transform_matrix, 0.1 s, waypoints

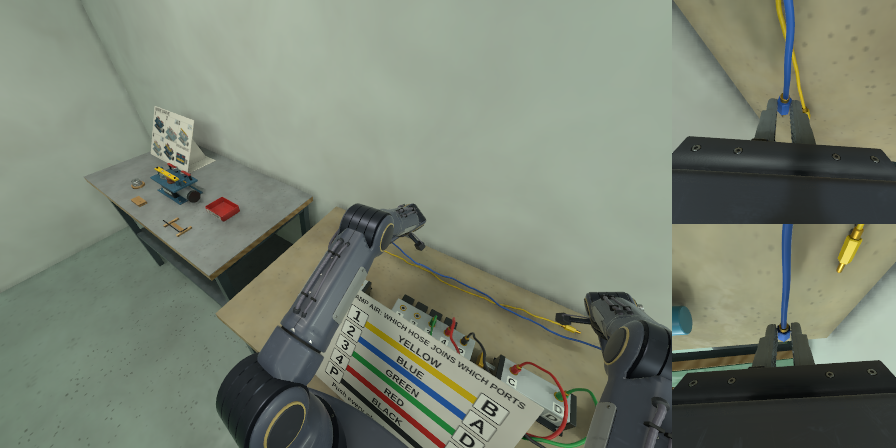R 691 -389 82, 23 -50 -84, 96 24 12, 16. L 724 286 84, 31 36 -88, -92 34 -19, 15. Base. Camera 43 48 795, 60 43 -68, 58 -81 0
right matrix: -0.140 0.963 0.229 0.691 0.835 0.239 -0.496 -0.389 -0.532 0.121 -0.838 0.082; gripper: 0.016
left matrix: -0.229 -0.922 0.312 0.724 -0.868 0.339 0.364 0.286 -0.441 -0.187 -0.878 0.084; gripper: 0.015
base: 0.000 0.000 0.000

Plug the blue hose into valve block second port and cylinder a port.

right matrix: -0.148 0.962 0.231 0.684 0.872 0.237 -0.428 -0.374 -0.466 0.138 -0.874 0.098; gripper: 0.000
left matrix: -0.235 -0.923 0.306 0.712 -0.901 0.325 0.288 0.289 -0.365 -0.208 -0.907 0.100; gripper: 0.000
